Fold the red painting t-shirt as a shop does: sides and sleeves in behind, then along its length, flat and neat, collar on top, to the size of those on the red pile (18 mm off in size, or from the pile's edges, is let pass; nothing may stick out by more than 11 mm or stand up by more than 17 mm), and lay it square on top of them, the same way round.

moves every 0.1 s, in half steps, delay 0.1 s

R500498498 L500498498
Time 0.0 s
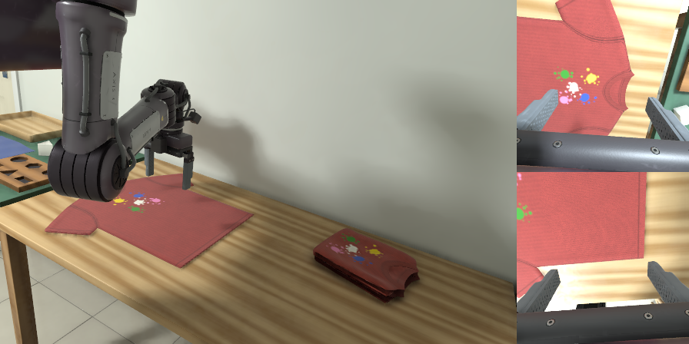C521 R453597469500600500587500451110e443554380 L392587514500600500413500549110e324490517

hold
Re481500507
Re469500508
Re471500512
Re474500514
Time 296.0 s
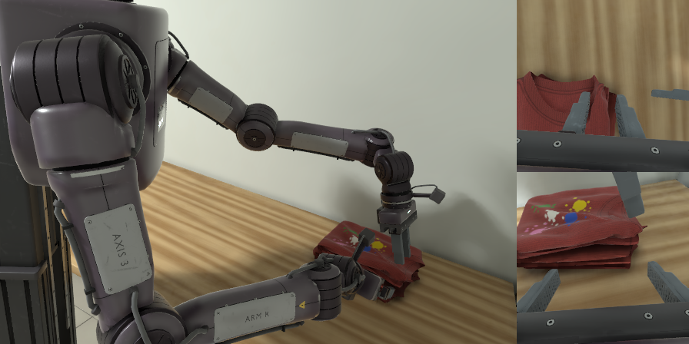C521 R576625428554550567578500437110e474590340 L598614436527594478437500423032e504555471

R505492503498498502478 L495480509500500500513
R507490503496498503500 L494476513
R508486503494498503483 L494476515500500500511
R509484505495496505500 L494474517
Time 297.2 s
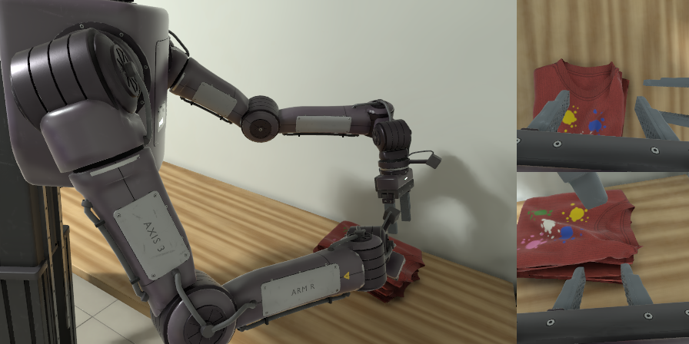C521 R584618432545563564582500443044e489584345 L596599448526594478437500422082e505551476

R516498514495498505496 L494476517500500500506
R514498516495496505500 L500474512500502498500e501508476
R516498516494496503500 L492482515500500500505e495528450
R516498516494498503500 L484494516e494522460
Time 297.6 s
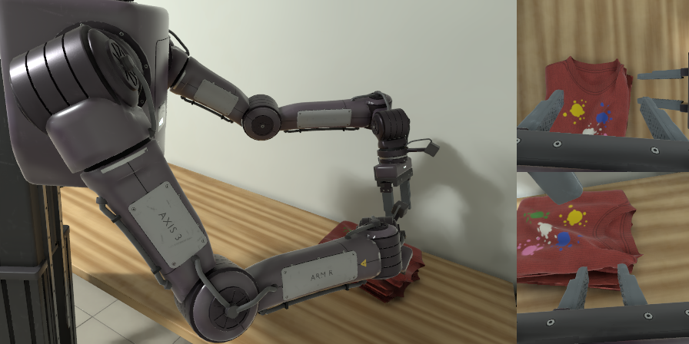C521 R588618436540568561583500445036e497579351 L596593452527594478437500423101e505553472

R514498516494498503497 L488490516500500502506e499504482
R510498513 L490486514e500500488
R505498509 L490486514502500500503e500502488
R503502506 L491490509e501502490
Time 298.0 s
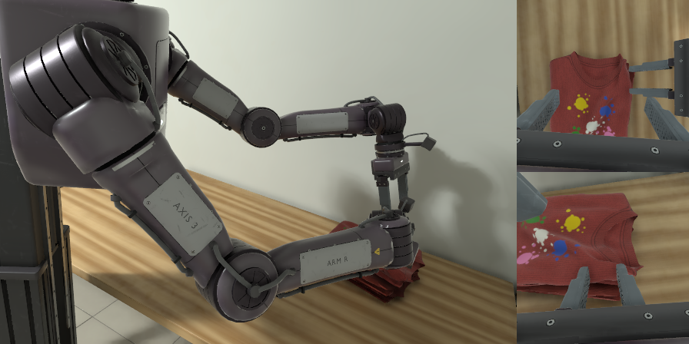C521 R592618439538571560584500446033e500576355 L595592456526594478437499422107e505554468

R503506504 L493490505500500500500e499500494
R502510502500500500500 L492492503e499500496
R500512502 Le500500500
R498514502
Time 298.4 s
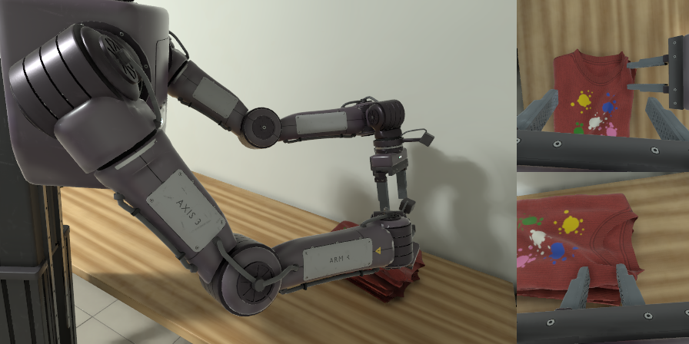C521 R593620440538571560584500446033e501575356 L594590457526594478437499422110e505555465

R498512502
R498512500
R498512498
R498510498
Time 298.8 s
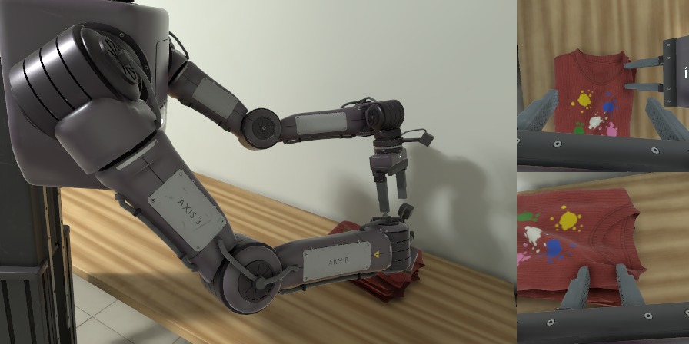C521 R593623440538571560584500446033e501576357 L594591457526594478437500422110e505555465

R498510498
R498510498
R498510498
R496510499
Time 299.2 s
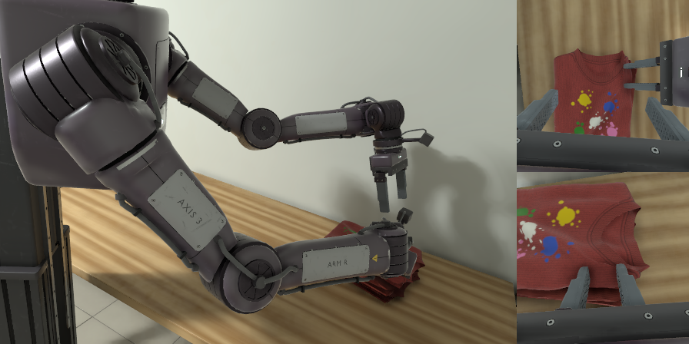C521 R593626440538571560584500446033e501576357 L594591457526594478437500422110e505555465

R496508499
R498504498
hold
hold
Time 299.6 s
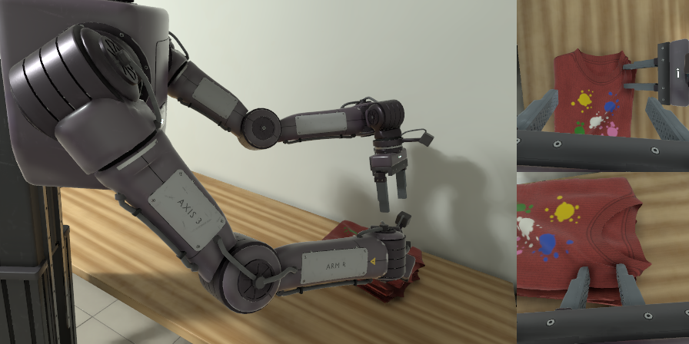C521 R593628440538571560584500446033e501576357 L594591457526594478437500422110e505555465

hold
hold
L494496499
hold
L493494497
hold
L494496499
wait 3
R496500499
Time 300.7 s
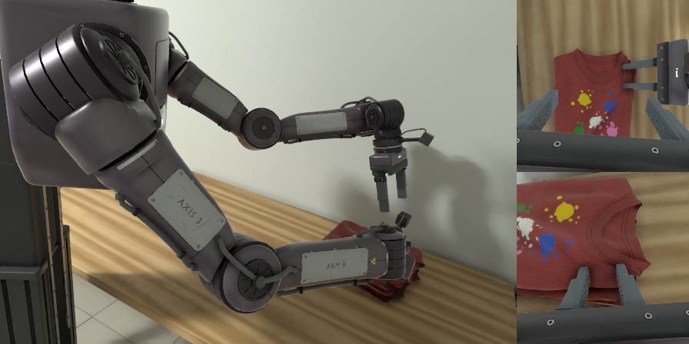C521 R593628440538571560584500446033e501576357 L594590457526594478437500422110e505555465

R493500497500502500500
R493498495500504500500
R493498495500504500500
R492498497500504500500
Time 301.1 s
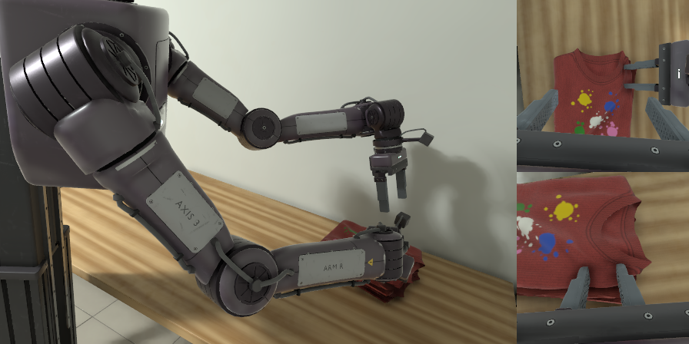C521 R592628440539571559583500444033e500577357 L594590457526594478437500422110e505555465

R492500497
R493498497500502500500
R493498497500504500500
R491498495500504500500
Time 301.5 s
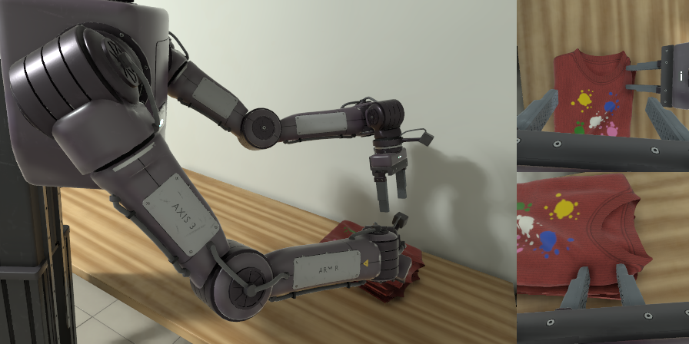C521 R591628439540571558582500442033e499578356 L594590457526594478437500422110e505555465

R491498495500504500500
R493498497
R493498497500502498500
R493498497500504498500
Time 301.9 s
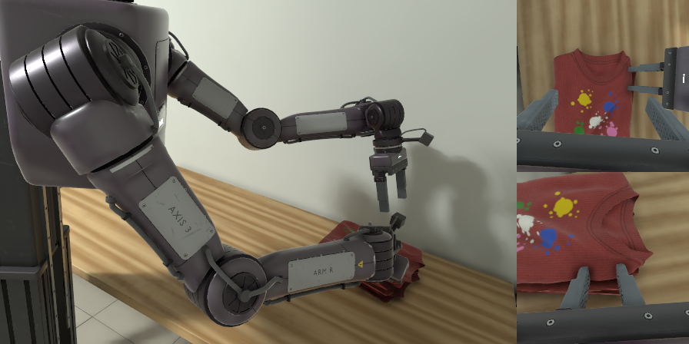C521 R590628439542571557580500440033e497579355 L594590457526594478437500422110e505555465

R493498497
hold
R498498498
hold
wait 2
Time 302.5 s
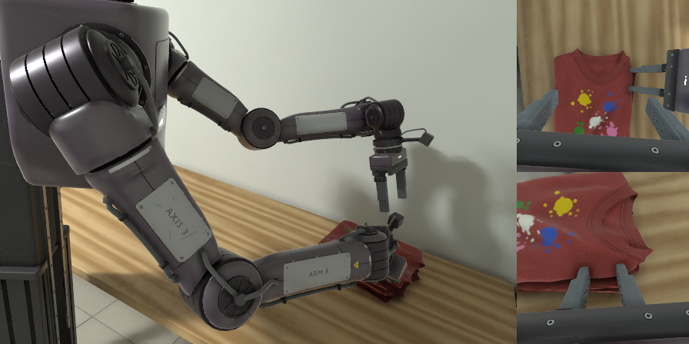C521 R589628438543571556579500439033e495580354 L594590457526594478437500422110e505555465

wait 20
R495496495
R491494491
R486492488502502500500
R484490486504502499504
R482490484504500497500
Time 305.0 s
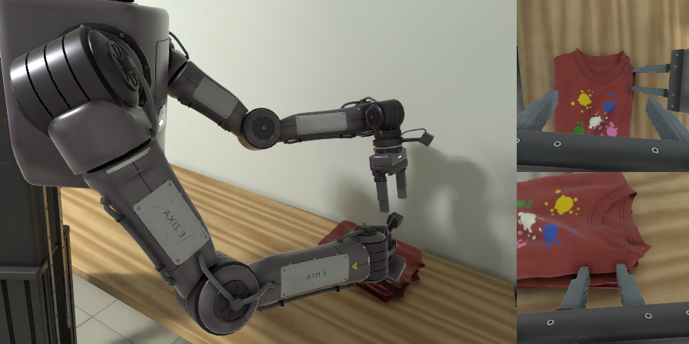C521 R588627437544570556579500439033e494581352 L594590457526594478437500422110e505555465

R482490484505500495517
R478492485507502493500
R476492487509502493523
R474494489511502492500
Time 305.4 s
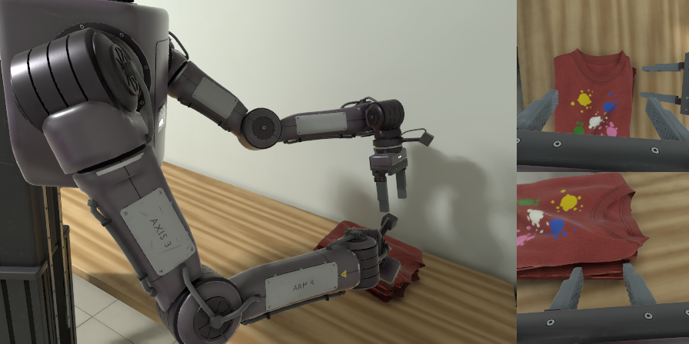C521 R584625433546567558578500438050e488585347 L594590457526594478437499422110e505555465

R474494489511502492515
R474496489509500493500
R475498491509500493514
R475500493509502493500
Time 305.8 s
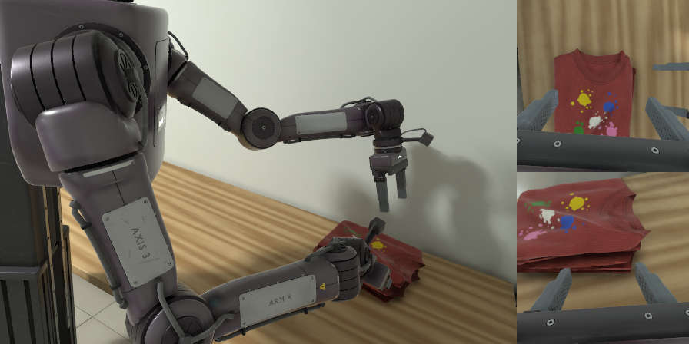C521 R579624431550559563578500437079e481588342 L594590457526594478437500422110e505555465

R473498494507500493512
R473496494507500495500
R477496497505500495506
R484500498503500495500
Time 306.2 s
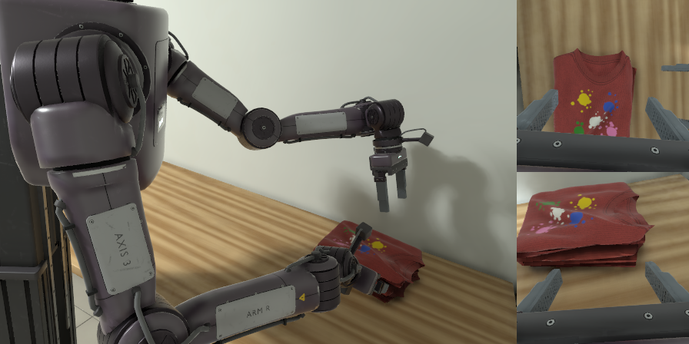C521 R573624429553553566578501437104e473590338 L594590457526594478437500422110e505555465

R488500500504500497500
R492500499
R496498499
hold
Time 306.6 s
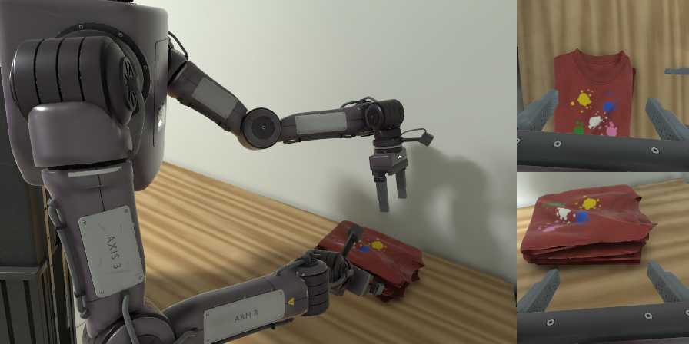C521 R571624429554550567578501437110e470590337 L594590457526594478437500422110e505555465

hold
L490498497502500502500
L483500494505502503500
L479506491505502505500e492510475
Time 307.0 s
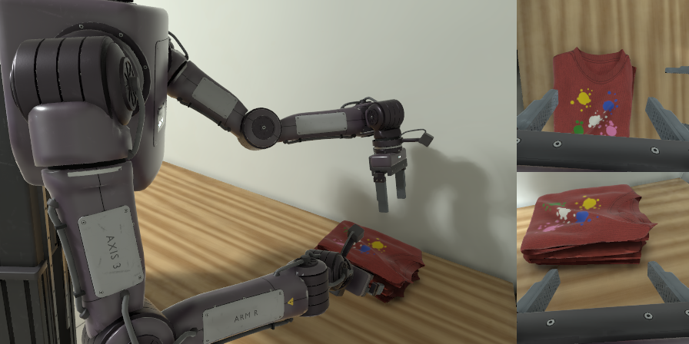C521 R571624429554550567577501437110e470590337 L593591457525594479437500422110e505555464

L474510488507500509500e490514473
L474512486509500509500e493512479
L476514487509500509500e494510487
L479516491507500509500e493508495
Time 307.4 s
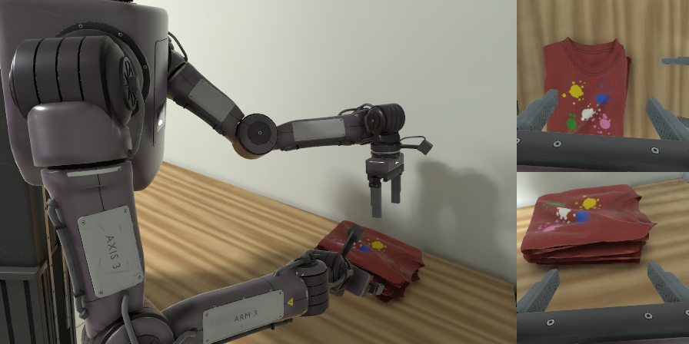C521 R570624429554550567578501437110e470590337 L589594454520597484437500423110e503558457

L480516491507500509500e494508501
L480520491507500509500e495510505
L482522490507500509500e493510507
L485522492507500507500
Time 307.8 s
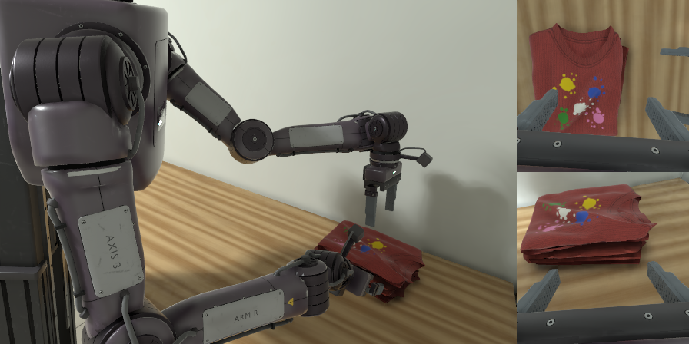C521 R571624429554550567577501437110e470590337 L585598452512599490437500423110e501560455

L487522494505500507500
L489520495505500505500
L492512499503500504500
L494506499
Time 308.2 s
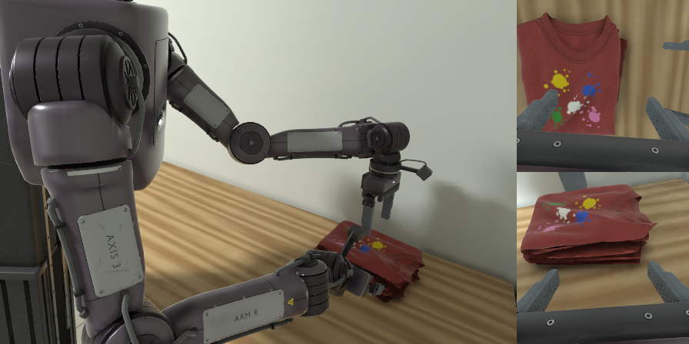C521 R571624429554550567577501437110e470590337 L583603451507600494437500423110e500562456

hold
hold
hold
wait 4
L498500502502502500500
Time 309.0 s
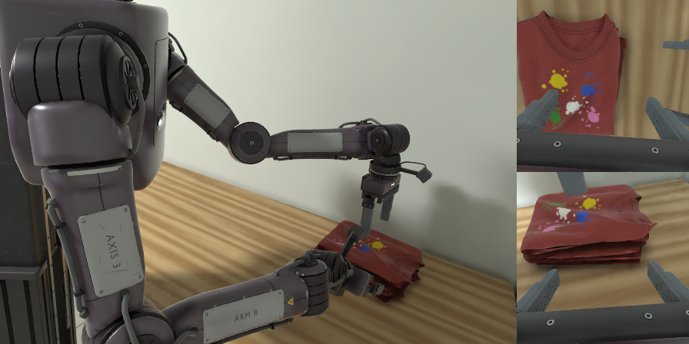C521 R571624429554550567577501437110e470590337 L583604451507600494437500423110e500562457

L499502504502506500495
L495506509500510500500
L493508511500514502490
L496510513502518502500
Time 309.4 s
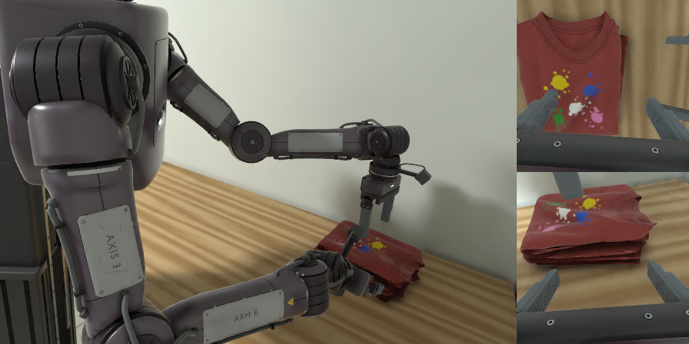C521 R571624429554550567577501437110e470590337 L583605452506600495432500427109e500561458

L496514513502520500493
L494516515502520500500
L494516515502518502496
L496516515502518502500
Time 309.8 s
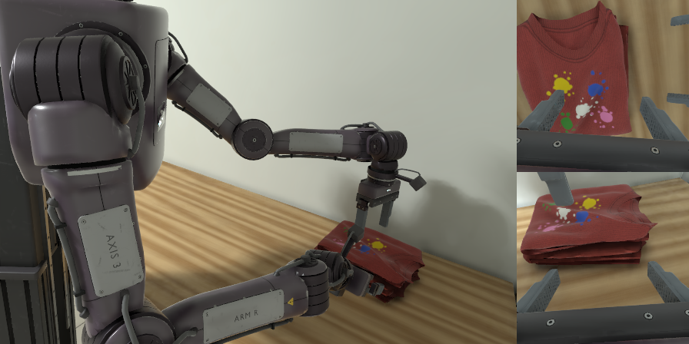C521 R571624429554550567577501437110e470590337 L583609455505600496422501438091e501560462

L496516515502518500496
L494516515504516499500
L494518513504516499497
L496518513502514500500
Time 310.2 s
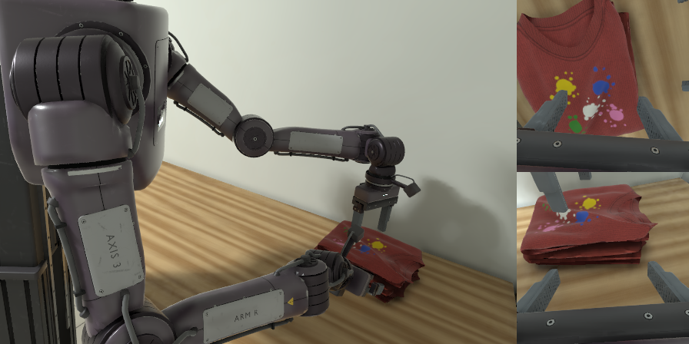C521 R571624429554550567577501437110e470590337 L583614459504600498413502450084e502559468

L496516513502514500496
L496516513504514499500
L494520513504512501500
L496518513504510499500
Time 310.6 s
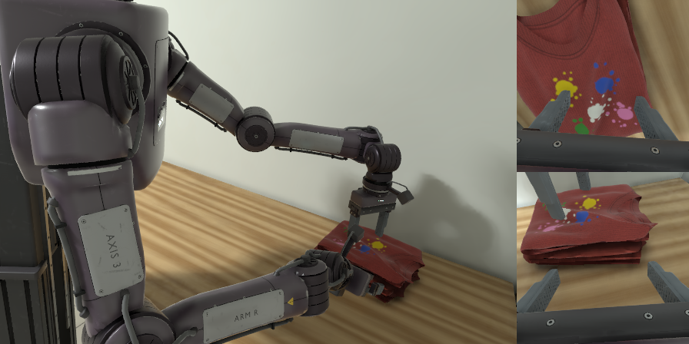C521 R571624429554550567577501437110e470590337 L583618461503600500409503458080e503557472

L495520511502508500500
L495520505
L496520503500502500500
L496520501
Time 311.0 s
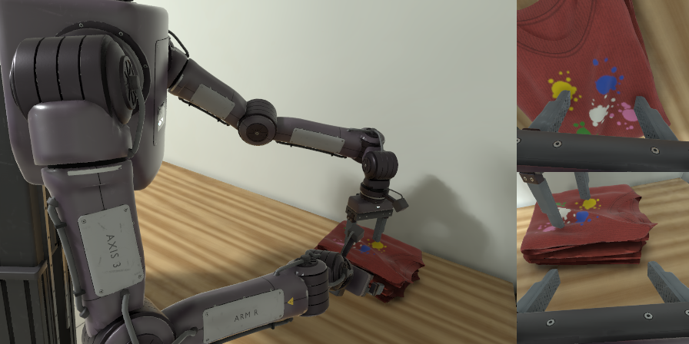C521 R571624429554550567577501437110e470590337 L582623463503600501407503463080e504553476

L496518501
L496516499
L496512499
L496508499500500498497
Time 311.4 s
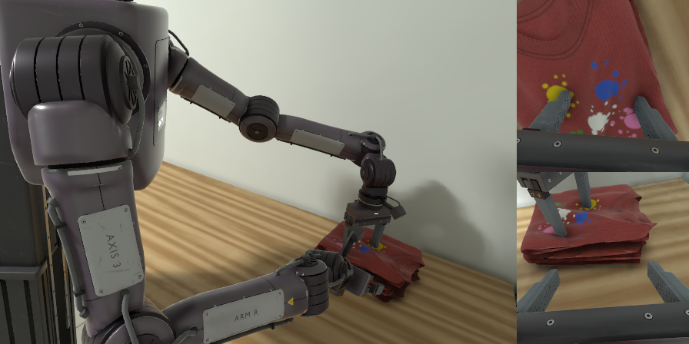C521 R571624429554550567577501437110e470590337 L583628463503600501407503463080e505552477

L496506499
L496504499500500500500
hold
hold
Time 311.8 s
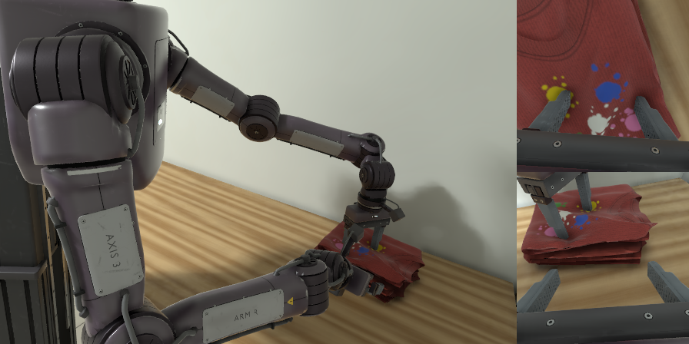C521 R570624429554550567577501437110e470590337 L583629463503600502407504463077e505551477

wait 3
L496500499
L496502499500500498504
L496502499
L496502499
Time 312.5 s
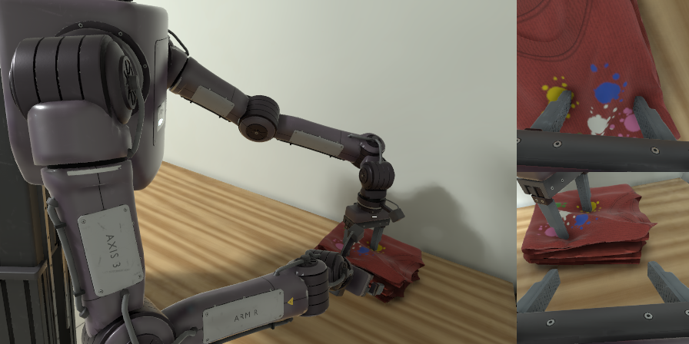C521 R570624429554550567577501437110e470590337 L582629463504600501407504463077e505552477

hold
L496502499500498500503
hold
L494502499500500500503
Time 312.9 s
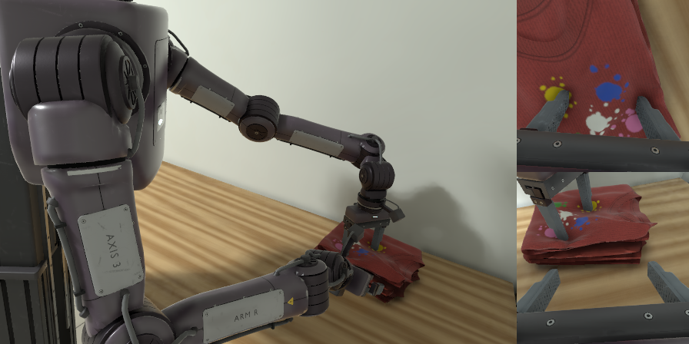C521 R571624429554550567577501437110e470590337 L583630463503600501407504463083e505551477

L492502499
hold
L490502501
L490502501500500500504
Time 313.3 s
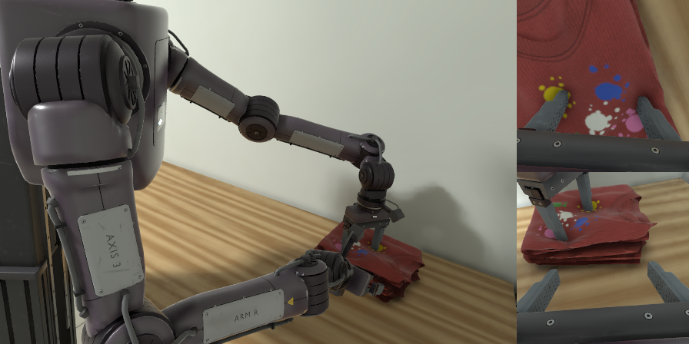C521 R571624429554550567577501437110e470590337 L582630463503600501407504463086e505552477

L490502501
hold
L490502501
hold
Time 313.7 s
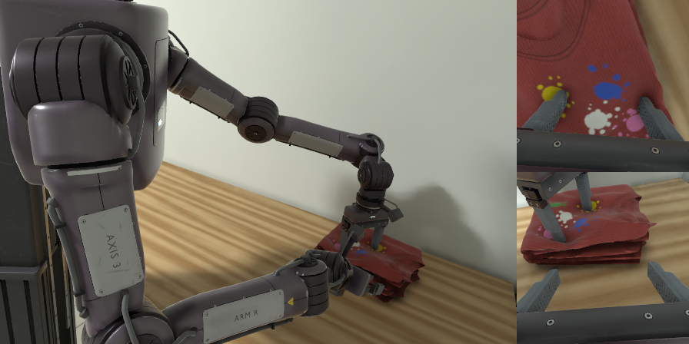C521 R571624429554550567577501437110e470590337 L582629463503600501407504463089e504552478

L490502501
L490502501
L490502501
L490502501
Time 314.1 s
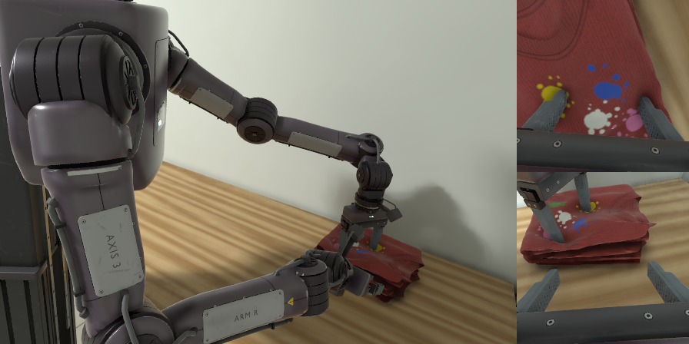C521 R571624429554550567577501437110e470590337 L581630463503600501407504463089e504553478

hold
L492502501
L492502501
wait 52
L492500501
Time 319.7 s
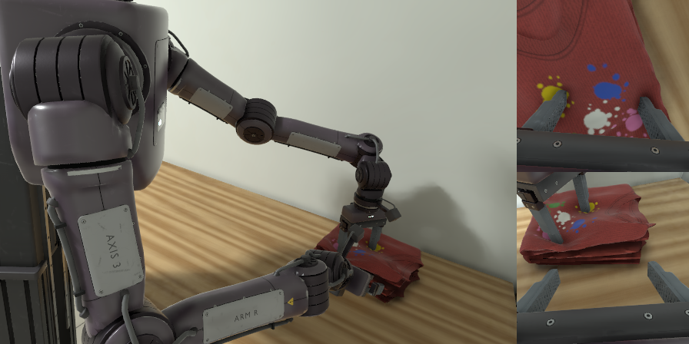C521 R571624429554550567577501437110e470590337 L580630463503600501407504463089e503554479

L490496503
L492490503
L494484501
L496476501
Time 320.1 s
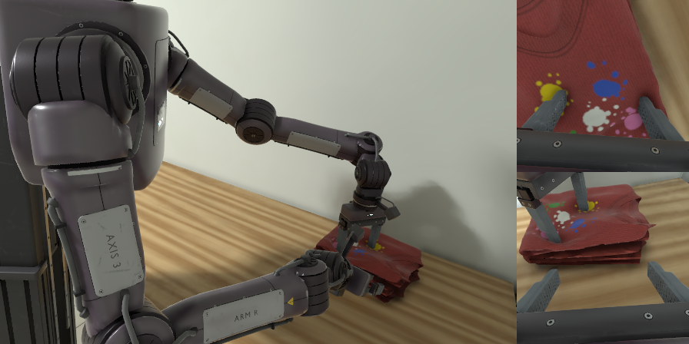C521 R571624429554550567577501437110e470590337 L580628463503600501407503463090e503554479

L496472501
L496472501
L497472496500498500505
L503468490500494498500e499510482
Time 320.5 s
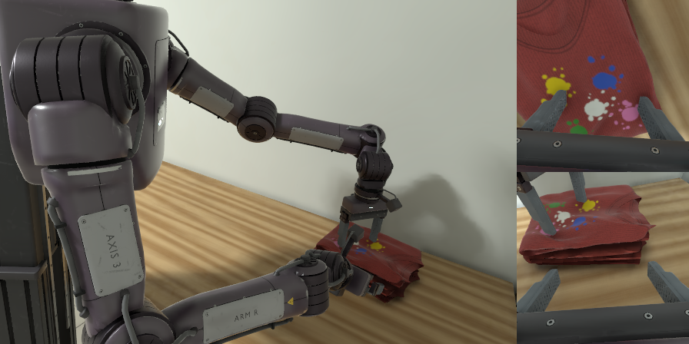C521 R571624429554550567578501437110e470590337 L580623464503600501407504463090e504553480

L499472496498488498509e488534469
L491480507496480501500e488532469
L491478509496476501504e492522473
L495474505496476501500e494518471
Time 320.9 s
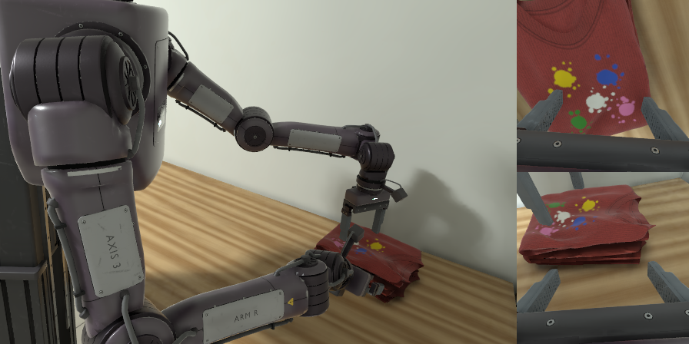C521 R571624429554550567577501437110e470590337 L580617464504600499412503452103e502558475

L494474503496474499500e494514471
L494472503496476499500e496510474
L494472503498478498505e496508472
L494470503498480498500e494508473
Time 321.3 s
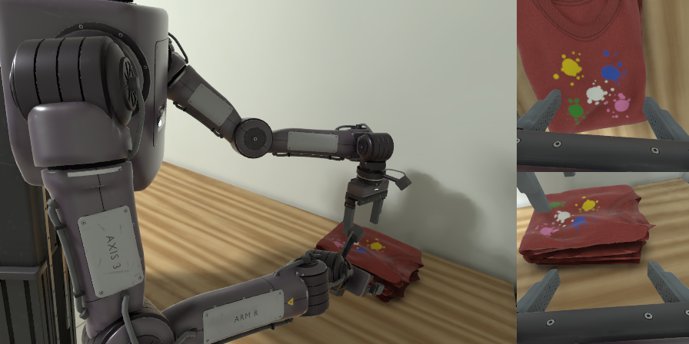C521 R571624429554550567577501437110e470590337 L580612465505600497423502437108e501561468

L494470503498482498500e492510473
L492472503498482500500e493508479
L492478503498484500500e496506486
L494482503498488498500e497504494
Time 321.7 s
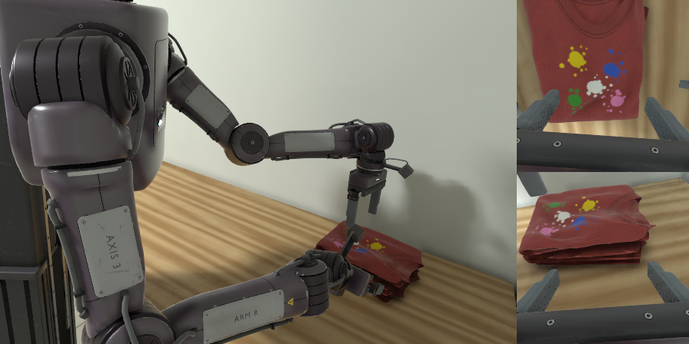C521 R571624429554550567577501437110e470590337 L579606465506600495433501426108e499564460

L496488501498492498500e498502498
L496490501e499500504
Le501500508
hold
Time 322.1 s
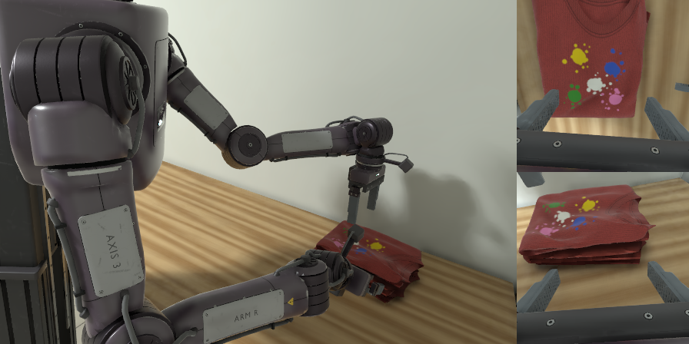C521 R571624429554550567577501437110e470590337 L579604466507600495437500423108e498565458

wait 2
L496498503
L495498505500498500490
L489502506e493510505
L485508506500500500480e488516504
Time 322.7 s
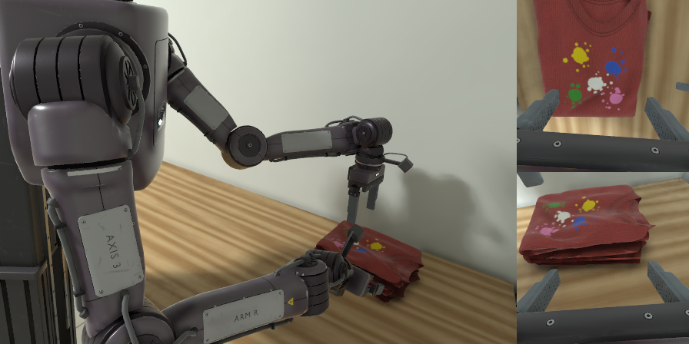C521 R571624429554550567577501437110e470590337 L579605467507600495437500422108e498565458

L481514507500500500500
L479514509500498500475
L479516509
L479518509502498502492
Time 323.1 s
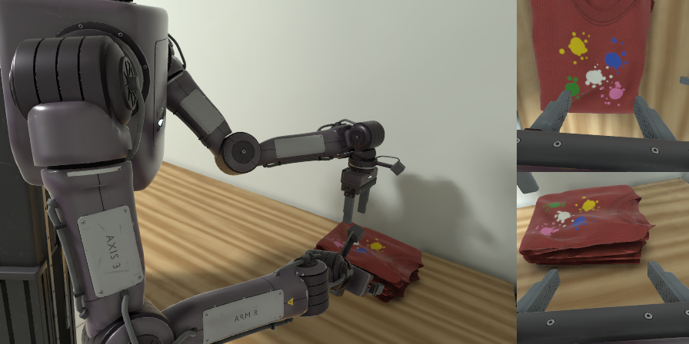C521 R571624429554550567577501437110e470590337 L575608468507600495438500422078e494569457

L479520509
L481520509500498500493
L483520506500498500500
L485520506500498500495
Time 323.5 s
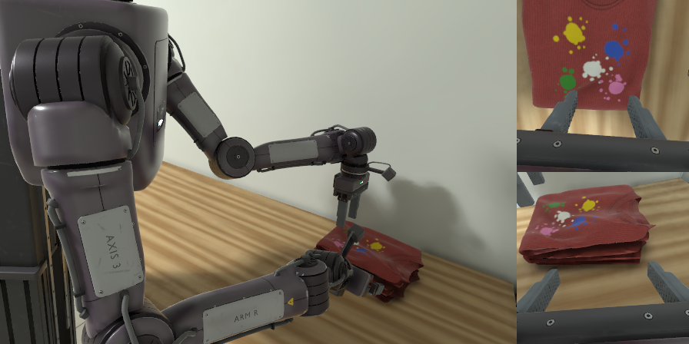C521 R571624429554550567577501437110e470590337 L571613470506600496439500421063e491572456

L482522504500498502500
L482522504502498502495
L484524504502498502500
L486524504
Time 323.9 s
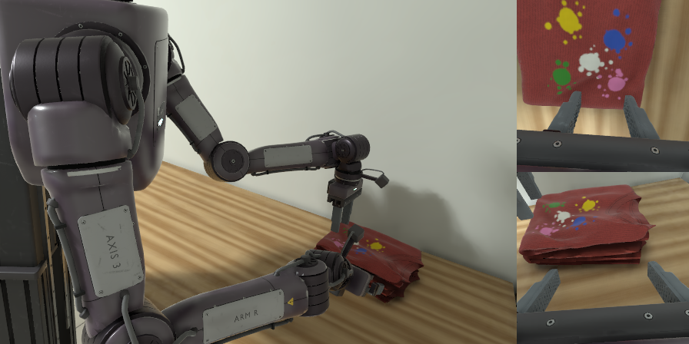C521 R571624429554550567577501437110e470590337 L568618471505600497440500420053e489575458

L490524503
L494526501
L498524500500498500500
L498524500
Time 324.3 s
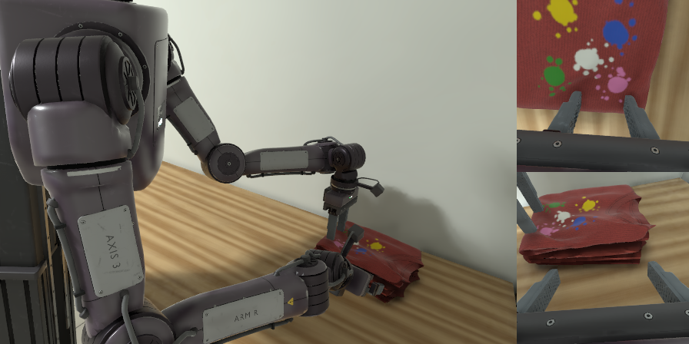C521 R571624429554550567577501437110e470590337 L567624472504600497441500420053e486577462

L496520501500500500500
L496516499
L498512498500500500497
L498508500500500500509
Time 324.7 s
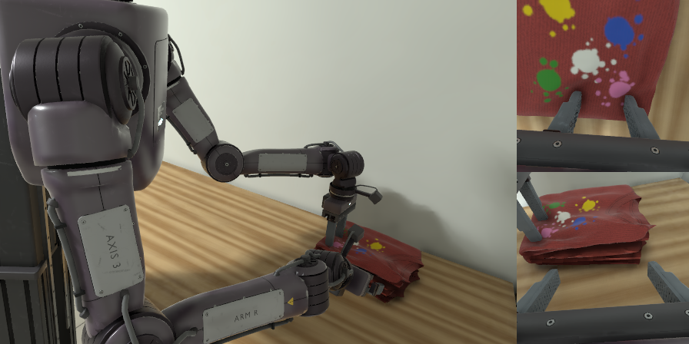C521 R571624429554550567577501437110e470590337 L567629472504600497441500419053e485578467

L498504500
hold
hold
hold
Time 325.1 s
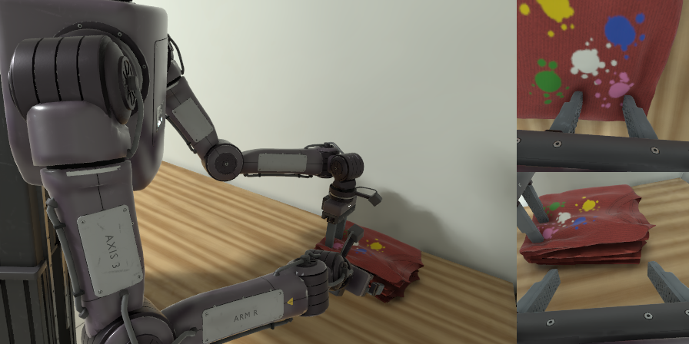C521 R570624429554550567577501437110e470590337 L567630472504600497441500419051e485578468

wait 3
L496500499
L494500499500502498500
hold
L492502501
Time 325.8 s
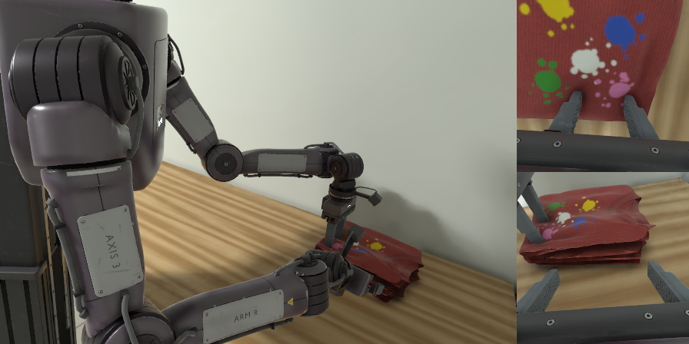C521 R571624429554550567577501437110e471590337 L567630472504600497441500420052e485578468

L492502503500504500500
L492500503
L492500503502502500500
L492500503502502500500
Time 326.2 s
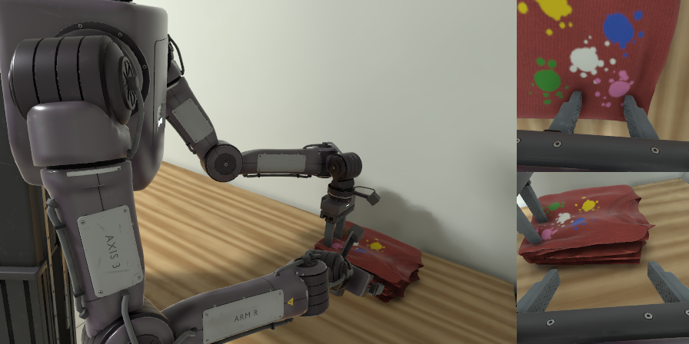C521 R571624429554550567577501437110e470590337 L566630473505600496439500421052e485578468

L492500503
L490500503500504500500
L491500505
L493500505
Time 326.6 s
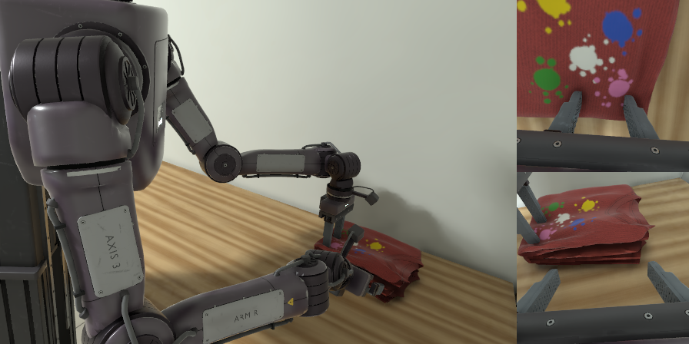C521 R571624429554550567577501437110e470590337 L565630473505600496438500422052e484578467

L494500503502502500500
L494500503
hold
hold
